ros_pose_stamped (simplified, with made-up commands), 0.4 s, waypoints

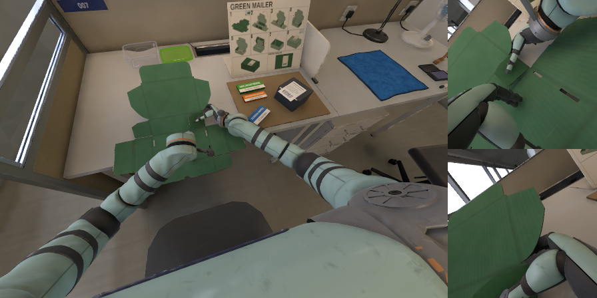R 599 -55 29, 24 94 -26, 95 -28 -12, 81, tips 15 -13 101, 18 89 104, 4 90 106. L 442 -2 15, -2 1 -100, -99 10 2, 81, tips 13 10 103, 18 -89 104, 4 -90 105. Base. Head -16 53. Camera 149 -21 553, 42 -17 -89, -28 -96 5
right_pose: {position: {x: 0.5986, y: -0.0548, z: 0.0294}, orientation: {x: -0.656, y: -0.447, z: -0.455, w: 0.404}}
right_gripper: {position: 0.0806}
right_thumb: {thumb_x: 0.0151, thumb_y: -0.0127, thumb_z: 0.1014}
right_index: {index_x: 0.0180, index_y: 0.0893, index_z: 0.1041}
right_middle: {middle_x: 0.0039, middle_y: 0.0898, middle_z: 0.1056}
left_pose: {position: {x: 0.4420, y: -0.0017, z: 0.0154}, orientation: {x: 0.670, y: -0.742, z: -0.008, w: 0.005}}
left_gripper: {position: 0.0806}
left_thumb: {thumb_x: 0.0128, thumb_y: 0.0101, thumb_z: 0.1030}
left_index: {index_x: 0.0178, index_y: -0.0892, index_z: 0.1042}
left_middle: {middle_x: 0.0037, middle_y: -0.0896, middle_z: 0.1052}
base: {forward: 0.0000, left: 0.0000, turn_left: 0.000}
head: {pan: -0.284, tilt: 0.932}

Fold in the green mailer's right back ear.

right_pose: {position: {x: 0.5876, y: -0.1064, z: 0.0357}, orientation: {x: -0.690, y: -0.435, z: -0.397, w: 0.421}}
right_thumb: {thumb_x: 0.0125, thumb_y: -0.0126, thumb_z: 0.1017}
right_index: {index_x: 0.0179, index_y: 0.0895, index_z: 0.1045}
right_middle: {middle_x: 0.0038, middle_y: 0.0899, middle_z: 0.1056}
left_pose: {position: {x: 0.4422, y: 0.0030, z: 0.0352}, orientation: {x: 0.668, y: -0.743, z: -0.033, w: 0.041}}
left_thumb: {thumb_x: 0.0132, thumb_y: 0.0106, thumb_z: 0.1028}
left_index: {index_x: 0.0178, index_y: -0.0890, index_z: 0.1043}
left_middle: {middle_x: 0.0054, middle_y: -0.0901, middle_z: 0.1063}
base: {forward: 0.0001, left: 0.0001, turn_left: 0.000}
